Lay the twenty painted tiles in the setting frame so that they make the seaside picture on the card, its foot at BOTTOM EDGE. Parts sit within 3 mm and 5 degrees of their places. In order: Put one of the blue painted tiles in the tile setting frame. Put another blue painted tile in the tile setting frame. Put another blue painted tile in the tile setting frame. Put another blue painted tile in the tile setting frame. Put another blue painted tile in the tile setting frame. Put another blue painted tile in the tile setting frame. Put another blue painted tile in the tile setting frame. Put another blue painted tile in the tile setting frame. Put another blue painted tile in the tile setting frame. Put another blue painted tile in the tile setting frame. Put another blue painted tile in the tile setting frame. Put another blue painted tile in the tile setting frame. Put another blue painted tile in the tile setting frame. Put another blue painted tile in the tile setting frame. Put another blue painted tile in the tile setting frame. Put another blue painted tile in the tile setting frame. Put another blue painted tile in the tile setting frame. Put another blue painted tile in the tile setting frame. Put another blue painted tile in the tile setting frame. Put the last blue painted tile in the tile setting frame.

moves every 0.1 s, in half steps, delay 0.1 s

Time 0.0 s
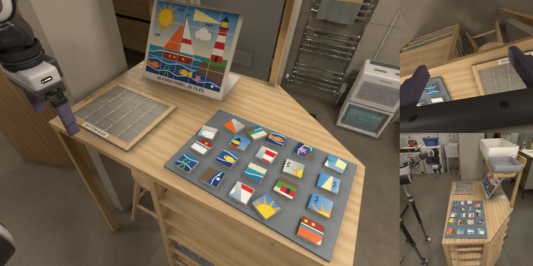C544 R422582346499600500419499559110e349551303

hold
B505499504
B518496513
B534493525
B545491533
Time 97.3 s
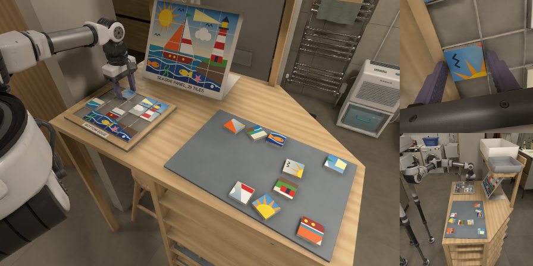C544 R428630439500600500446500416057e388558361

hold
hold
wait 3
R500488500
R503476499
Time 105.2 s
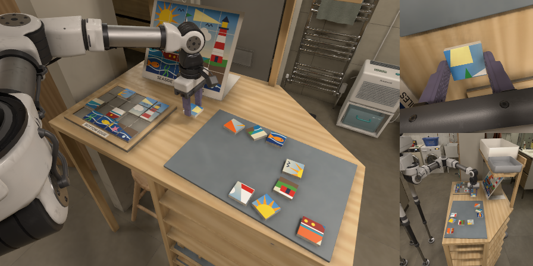C544 R484623410500600500444500417047e405551370

R380504563501498503500
R380504563
R382504564502496501500
R382504562
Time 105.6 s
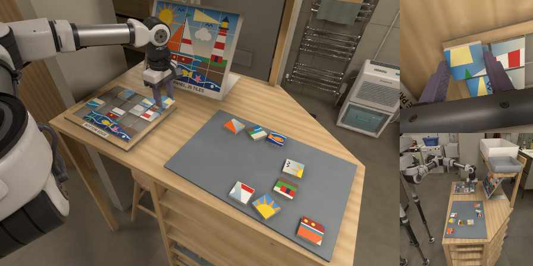C544 R460623422500600500445500417047e393552364

R392506557500498500500
R408506547
R437510535
R460510521502498501500
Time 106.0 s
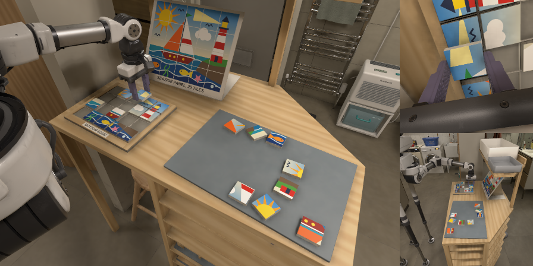C544 R442625431500600500445500416047e388554360

R482508509
hold
hold
hold
hold
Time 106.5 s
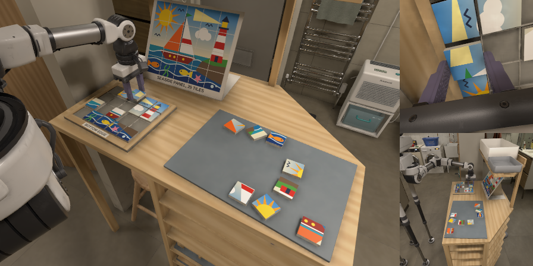C544 R439626433500600501446500416047e387554360

R500506500
R500512500
R500518500
R500516500
R500512500
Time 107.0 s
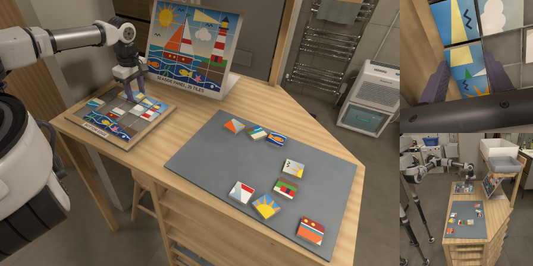C544 R439629433500600500446500416047e387556360

R500506500500500500510
R500504500500500500507
hold
hold
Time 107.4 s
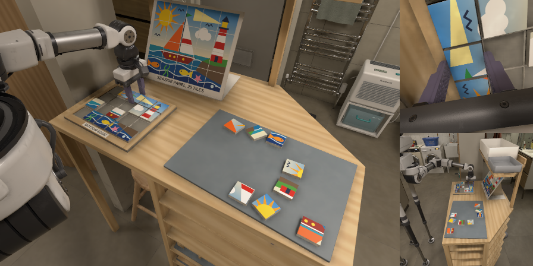C544 R439630433500600500446500416047e388556360

hold
hold
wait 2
R500486500
R503474499
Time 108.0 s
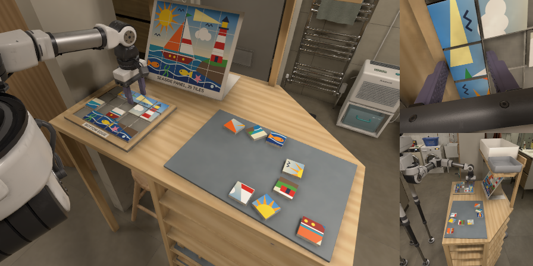C544 R439629433500600500446500416054e387556360

R518468491
R539474481
R573478466
R600482454
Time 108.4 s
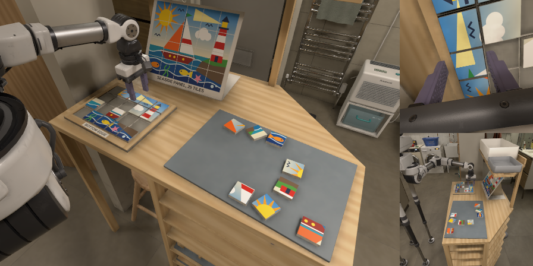C544 R447624429500600501446501416054e389553361

R618486444e542492528
R622490444e546498529
R623492442498500499500
R621496441
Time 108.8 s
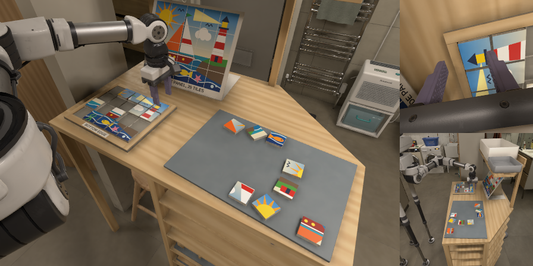C544 R470621418500600501446500416054e398551366

R623498442
R622498444
R622498444
R622500444500498500500
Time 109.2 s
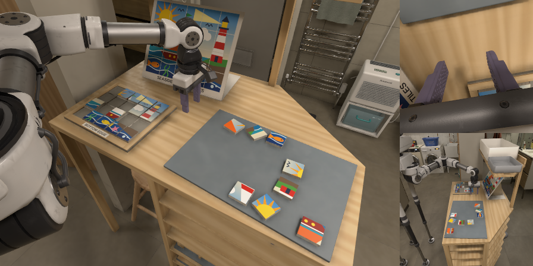C544 R495621407500600500446500416054e413550373

R622500444
R622502444
R620502443
R621504441
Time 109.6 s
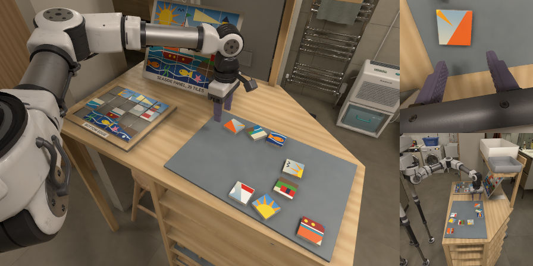C544 R520621396499600500447500415054e433551377

R622504444
R620506443
R610508450
R593510458
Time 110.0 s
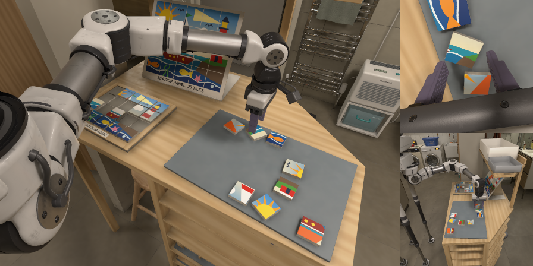C544 R543622385499600500447500415054e455552377

R566510470
R539510481
R517508493
hold
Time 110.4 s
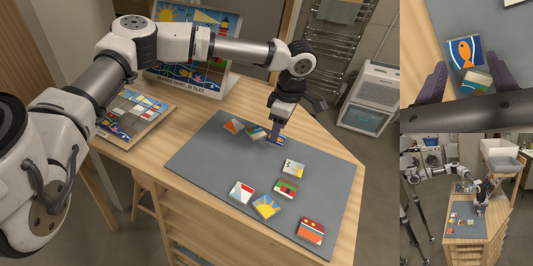C544 R553624380500600500447500415054e464554375

hold
R500500500
hold
R500504500
R499512497
R499520497
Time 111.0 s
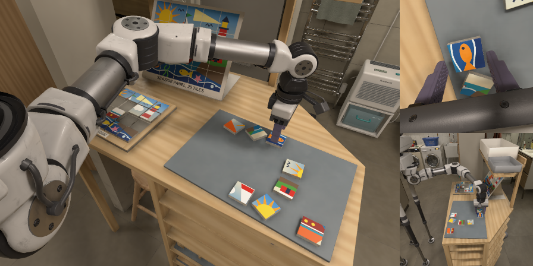C544 R553625380500600500447500415054e464555375

R498524499
R500520500
R500512500
R502506501
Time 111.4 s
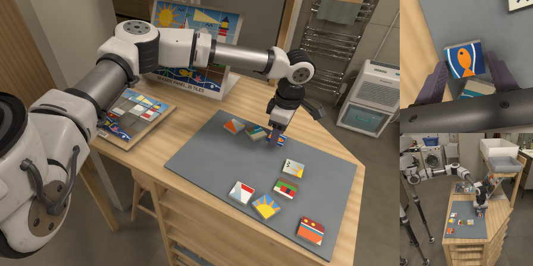C544 R553629380500600500447500415054e464557375

hold
R500500500
hold
R500498500500500500490
R500500500
hold
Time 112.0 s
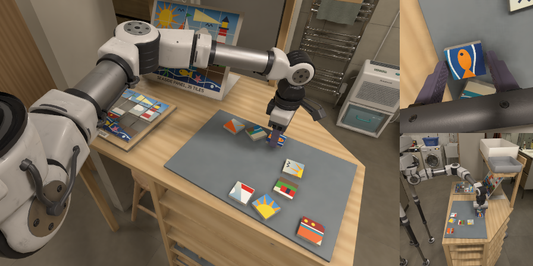C544 R553629380500600500447500415054e464557375

hold
hold
R500500500500500500495
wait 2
R500486500
R497474501
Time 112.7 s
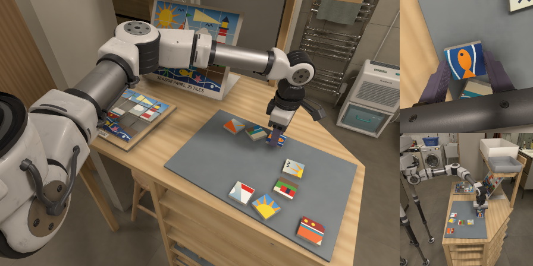C544 R553629380500600500447500415047e464556375

R482472505
R457480510
R423486518
R397488522
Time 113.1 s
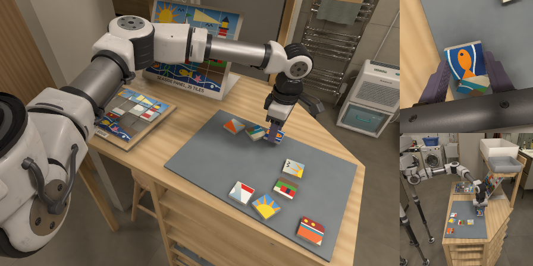C544 R548625381500600501447500415047e456553377

R378492527
R374494528
R372496527
R372494527
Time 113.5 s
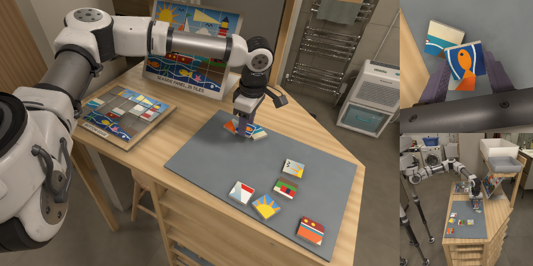C544 R524623386500600501447501415047e432550377

R374494528e386496477
R374496528
R374498528
R372498527
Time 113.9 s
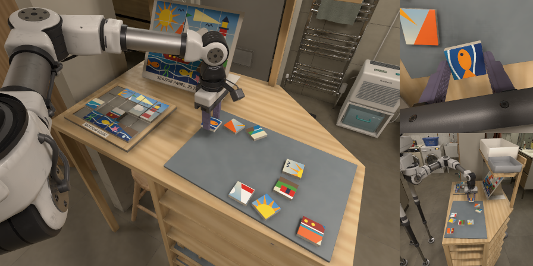C544 R498622392500600501447501415047e409549371

R374498528
R374500528
R373500530
R372500527
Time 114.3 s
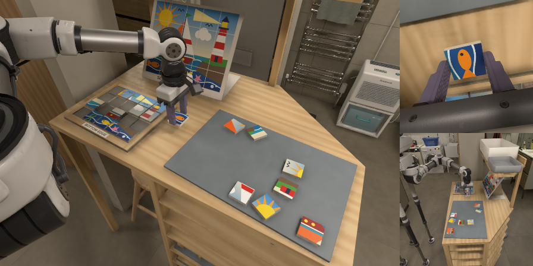C544 R473622397500600500447500415047e389548360

R374500528
R374502528
R373504530
R372504529
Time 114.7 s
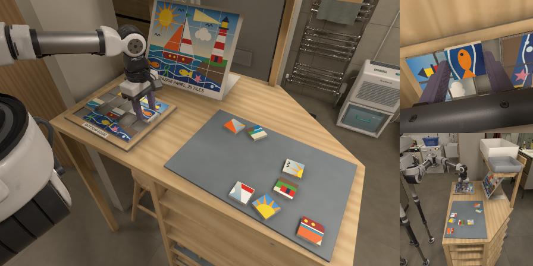C544 R447622403500600500447500415047e375548348

R373504530
R374504528
R374504528
R374504528
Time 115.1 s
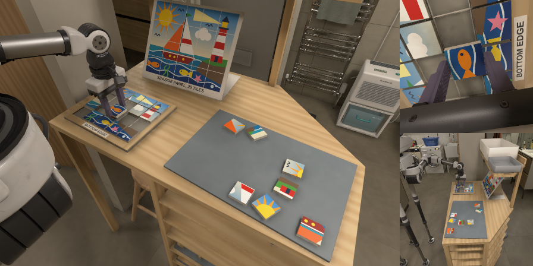C544 R422623408500600500447500415047e367549337

R387506526
R403508522
R432510517502502501500
R457510510
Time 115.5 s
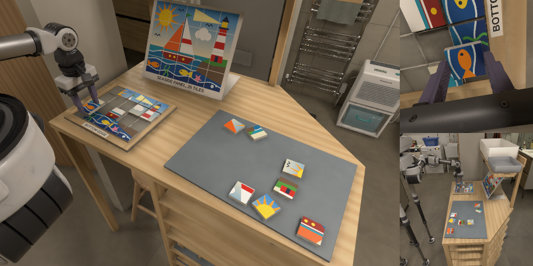C544 R400624413500600500447500415047e363551332

R482506505
hold
hold
hold
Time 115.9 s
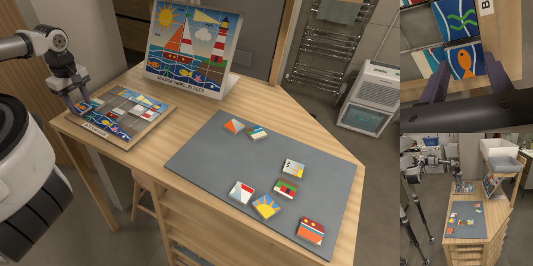C544 R396625414500600500446500416047e363552332

R503506499
R504514499
R503518499
R502516501
R500510500
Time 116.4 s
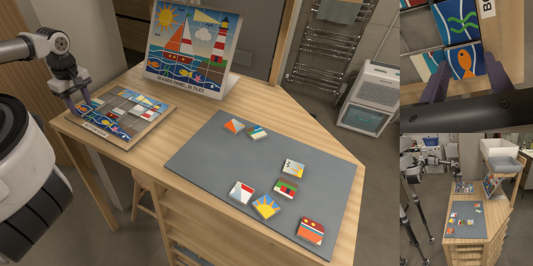C544 R397628414500600500446500416047e363553332

R500506500500500500510
R500504500500500500507
hold
hold
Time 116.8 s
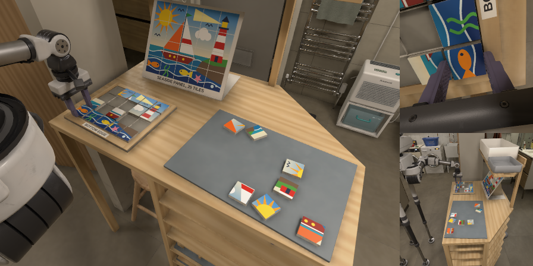C544 R397629414500600500446500416048e363553332

hold
hold
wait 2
R500492500
R503480499
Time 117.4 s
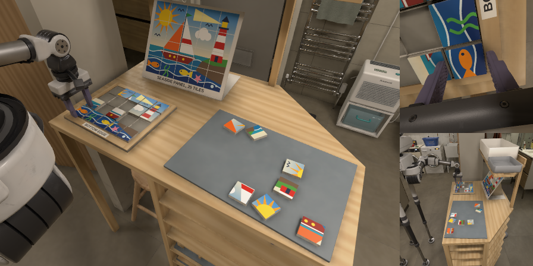C544 R397629414500600501446501416054e363553332

R518472491499502502500
R537476476500504500500
R568482456498508499500e496492492
R590484440498508499500e499488496
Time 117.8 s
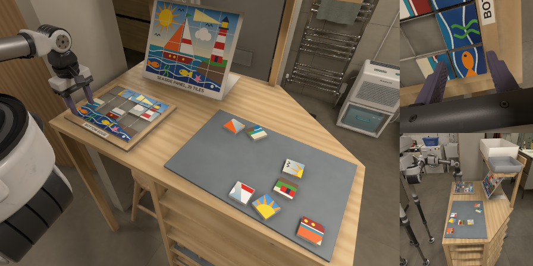C544 R402624411500600501445500417054e363550331

R607488431500510500500e502486501
R610492427500510500500
R612494428498510499500
R610496427498510499500
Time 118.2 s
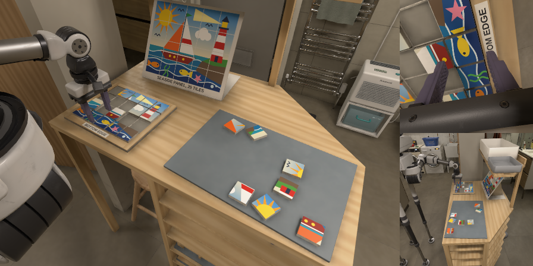C544 R423622397499600500439500421054e364547332

R613496426498510499500
R611496426501512498500
R613496426501512498500
R610498427498510499500
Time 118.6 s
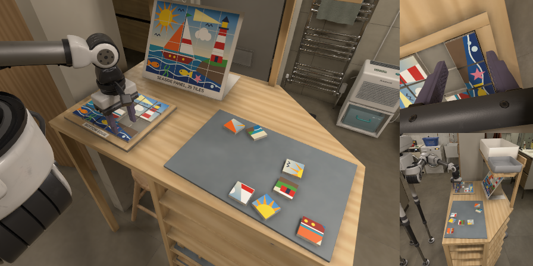C544 R445621383499600501433500426054e369545340

R612498428498510499500
R610500427498510499500
R611500426498510499500
R610500427498510499500
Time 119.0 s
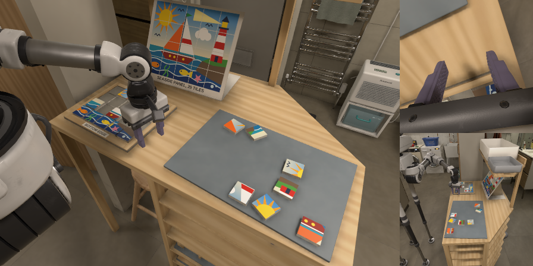C544 R467621368499600500428500430054e383544355

R612502428500512500500
R610502427501512498500e616510572
R610502427500510500500e626514566
R610502427498510499500e633512556
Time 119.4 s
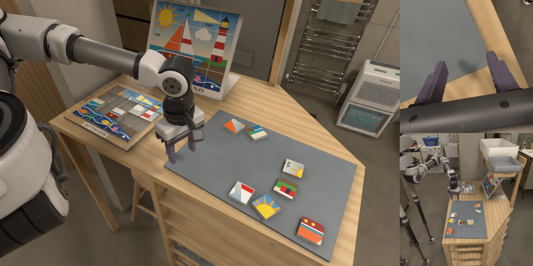C544 R490621354499600500423500436054e407546370

R612504428498510499500
R610504427501510498500
R610506427501510498500
R608506429500512500500
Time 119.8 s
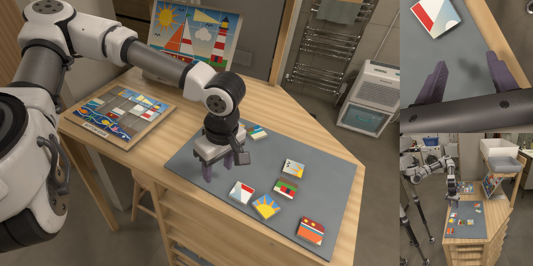C544 R512622340499600500419500441054e436547377

R599508437500510500500
R584508446500508500500
R560508462499506497500
R537508476
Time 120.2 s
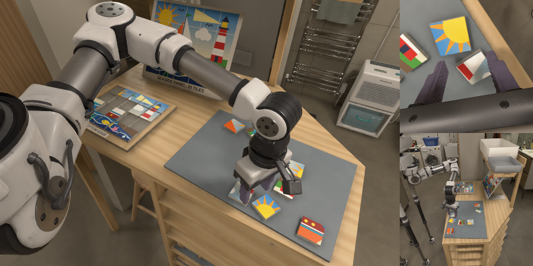C544 R531624327499600500415499447054e459549376

R518506491
R505504497
hold
hold
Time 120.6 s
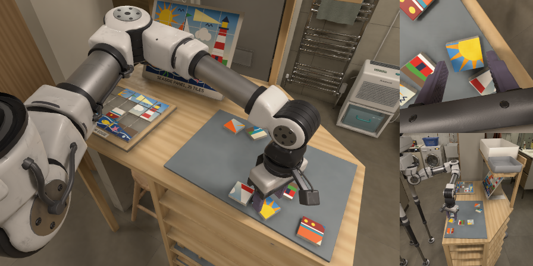C544 R535625325500600500415500447054e462550375

hold
R502508501
R502518501
R502524501
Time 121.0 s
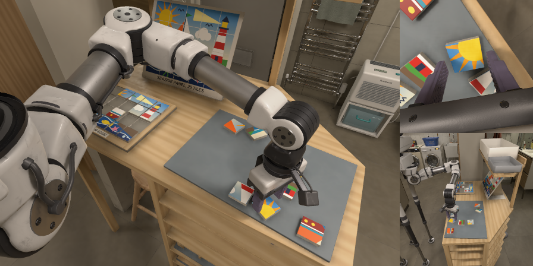C544 R535626325500600500415500447054e462551375

R501522498
R501516498
R500510500
hold
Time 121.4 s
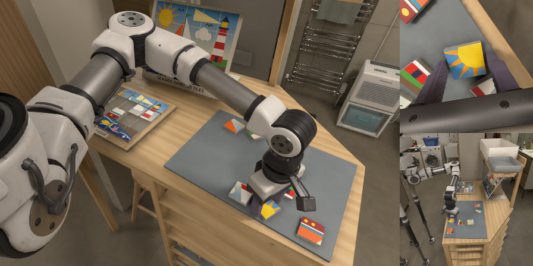C544 R535630325500600500415500447054e463552375

hold
R500500500500500500490
hold
hold
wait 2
